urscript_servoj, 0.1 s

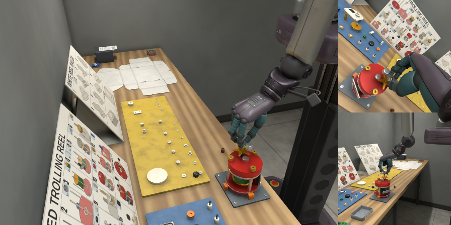R joints -59 61 -9 129 31 -47 11, 354 224 156, 13 -4 -99, 96 27 12, 11, tips 15 31 124, 24 58 126, 6 56 125, -10 43 56, -22 42 51. Torso joints 887. Base. Camera 629 773 614, -11 -84 -53, -99 15 -3
servoj([-1.0234, 1.0670, -0.1517, 2.2557, 0.5420, -0.8270, 0.1944])
rq_move(226)
set_thumb([0.015, 0.031, 0.124])
set_index([0.024, 0.058, 0.126])
set_middle([0.006, 0.056, 0.125])
set_ring([-0.010, 0.043, 0.056])
set_little([-0.022, 0.042, 0.051])
set_torso([0.887])
set_base([0.000, 0.000, 0.0000])

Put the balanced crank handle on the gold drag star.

servoj([-1.0226, 1.0726, -0.1510, 2.2518, 0.5414, -0.8283, 0.1950])
rq_move(255)
set_thumb([0.018, 0.049, 0.118])
set_index([0.021, 0.046, 0.121])
set_middle([0.006, 0.050, 0.122])
set_ring([-0.011, 0.043, 0.056])
